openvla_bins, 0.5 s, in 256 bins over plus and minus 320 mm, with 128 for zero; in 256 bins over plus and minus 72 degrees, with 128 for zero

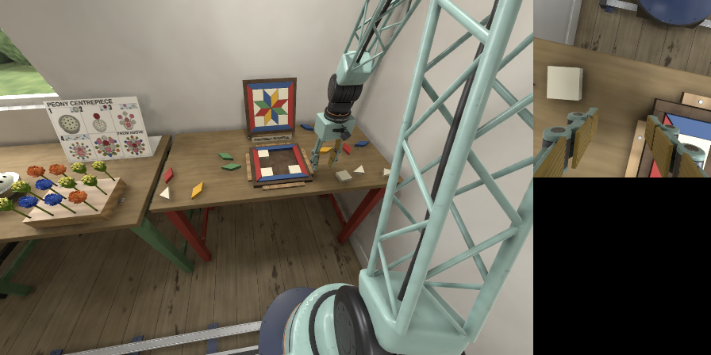R 262 -65 825, 4 66 75, -98 19 -11, 68. Base. Camera 652, 0 -67 -75

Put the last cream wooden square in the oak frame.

168 137 130 127 120 126 98 128 128 128
